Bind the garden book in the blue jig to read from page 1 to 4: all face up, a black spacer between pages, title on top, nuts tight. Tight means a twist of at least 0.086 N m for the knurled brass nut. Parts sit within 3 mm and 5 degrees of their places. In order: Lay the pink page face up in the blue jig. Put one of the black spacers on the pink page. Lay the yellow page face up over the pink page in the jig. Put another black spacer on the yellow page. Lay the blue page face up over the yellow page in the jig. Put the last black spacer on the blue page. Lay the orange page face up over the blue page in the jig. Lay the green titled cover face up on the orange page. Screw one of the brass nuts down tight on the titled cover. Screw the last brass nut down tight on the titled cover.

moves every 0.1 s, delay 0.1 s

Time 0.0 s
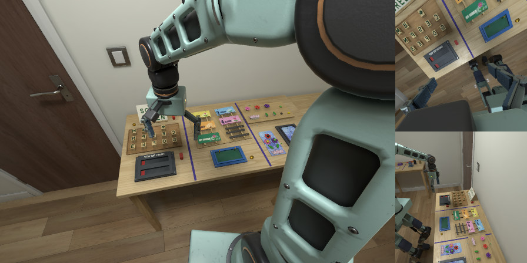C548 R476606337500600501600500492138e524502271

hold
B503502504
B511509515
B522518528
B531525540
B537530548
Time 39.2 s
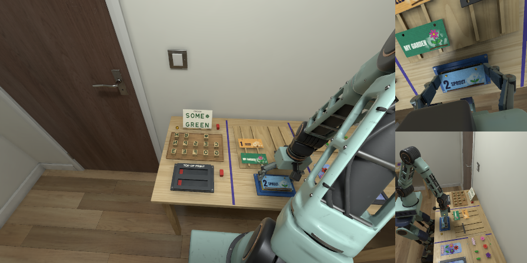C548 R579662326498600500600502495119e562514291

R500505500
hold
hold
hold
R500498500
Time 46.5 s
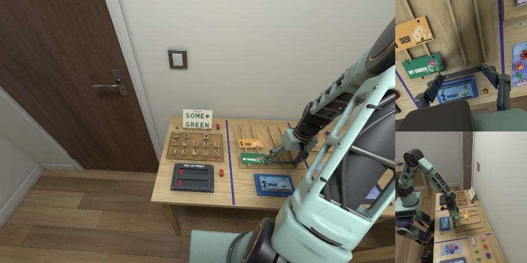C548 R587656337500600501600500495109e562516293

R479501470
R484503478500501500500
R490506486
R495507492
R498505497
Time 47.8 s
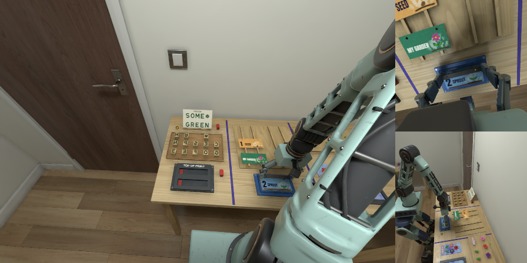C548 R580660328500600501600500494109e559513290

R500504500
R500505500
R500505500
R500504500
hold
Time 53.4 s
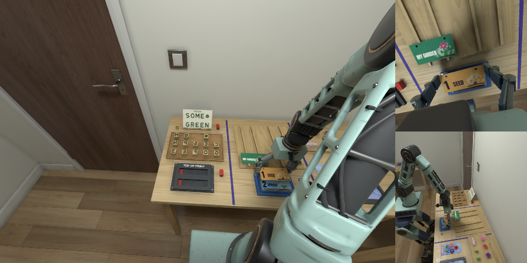C548 R579657329500600501600500494119e558512289

R503507490
R501505496
hold
hold
hold
R500501500
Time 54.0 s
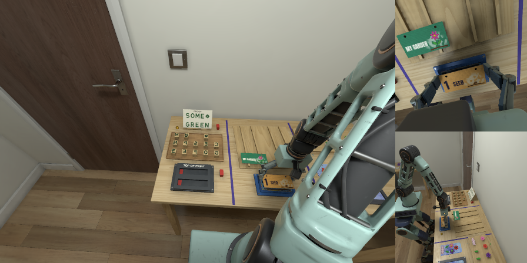C548 R580659327500600500600500494119e559513289

R499502499
R499504499
R499504500
R500504500
R500504500
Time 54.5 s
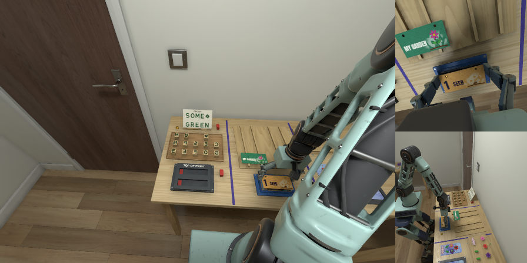C548 R580661326500600500600500494119e559513291

R500505500
R500505500
R500503500
R500501500
hold
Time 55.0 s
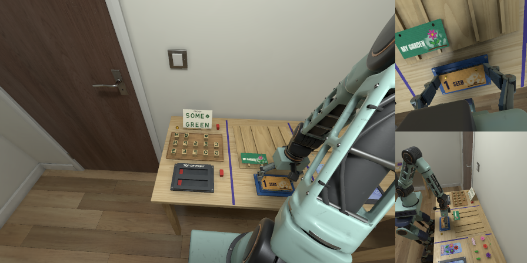C548 R580663326500600500600500494119e560515292

hold
R500500500500500500510
R500499500
R500494500
R498488503
R492486516
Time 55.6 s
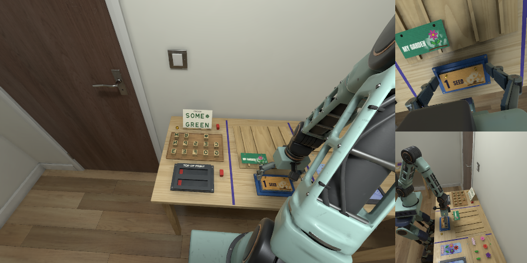C548 R579661327500600500600500494129e559513290

R485488532
R479494542
R477500546
R478502545500500500503
R479502541
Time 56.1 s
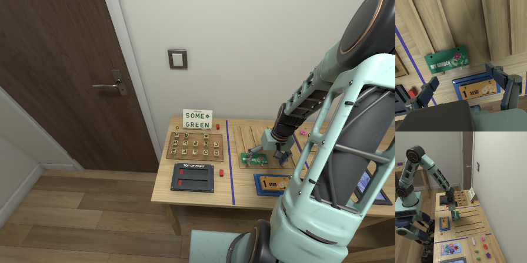C548 R569658348500600499600500494130e552517300

R484502530
R491503518
R497502508
hold
hold
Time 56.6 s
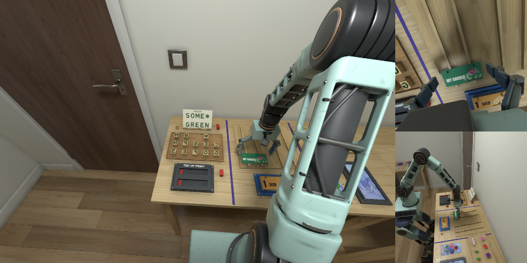C548 R564659358500600500600500494132e550520305

hold
R500502500
R500506500
R500510500
R500512501
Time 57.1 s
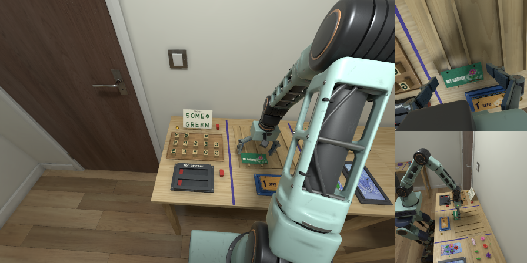C548 R564662358500600500600500494132e551521306

R500510501
R500507500
hold
R500501500
R500500500500500500482
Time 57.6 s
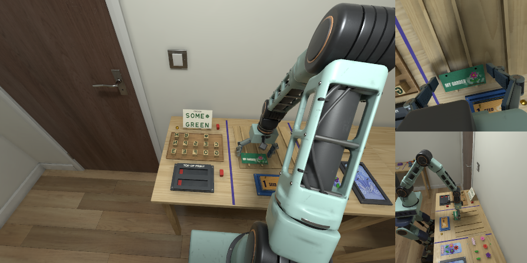C548 R564664358500600500600500494132e551523308

hold
hold
hold
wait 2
R500499500500500500494
R500495500
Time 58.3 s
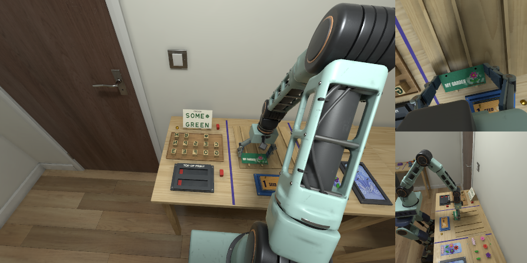C548 R564664358500600500600500494120e551523308

R501489498
R505482490
R510480480
R516487469
R521496460
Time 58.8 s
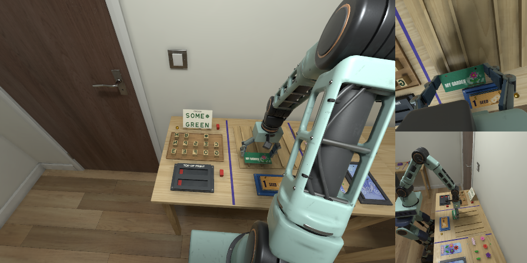C548 R568656349500600500600500494119e552516299

R522500457
R521501458
R518502465
R514503473
R509505482
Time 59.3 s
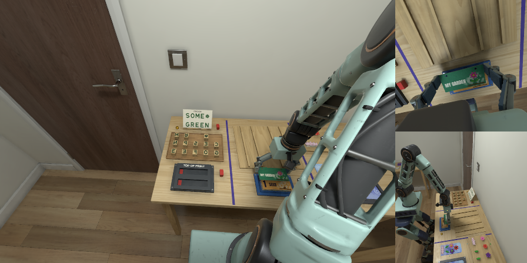C548 R578657330500600500600500494119e557512289

R505507490
R502506496
hold
hold
hold
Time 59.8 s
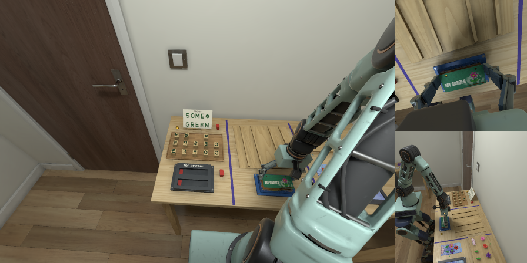C548 R580659326500600500600500494119e558513290

hold
R499502499
R498503499
R499504499
R500504500
R500504500
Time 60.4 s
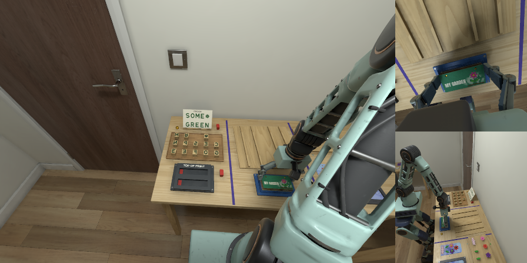C548 R579661326500600500600500494119e559513291

R500504500
R500504500
R500503500
hold
hold
R500501500500500500510
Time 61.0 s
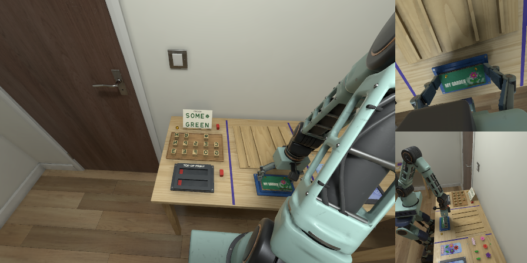C548 R580663326501600500600499494120e559514292

hold
hold
hold
hold
hold
R500494500
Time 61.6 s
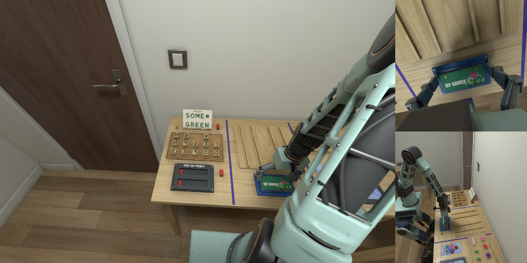C548 R580663326500600500600500494130e559514292

R500487499
R504478497500499500500
R510473495500495500471
R517480493500479500500
R523491490500462500460
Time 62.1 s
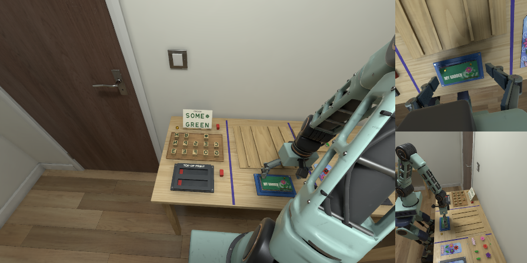C548 R585652324501600500599499516119e557509283

R529498487500454500460
R532500484500452501460
R532501484500452501460e527505481
R531502486500454500460e526506482
R525504488500461500460
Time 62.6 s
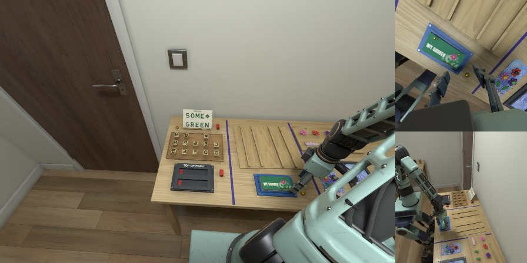C548 R600652316500600500557500582056e570511273

R520507490501470500500
R512510494500484499500
R505511497500495499500
R502507500
hold
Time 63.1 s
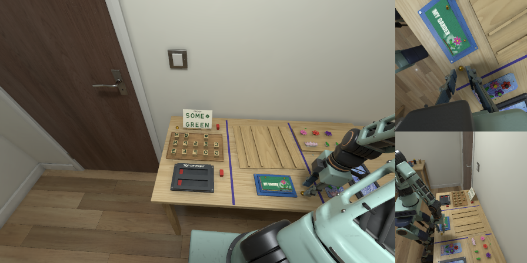C548 R606657313500600500532500595031e577514272

R500500500
hold
R500501500500500500497
R500503500
R501507500
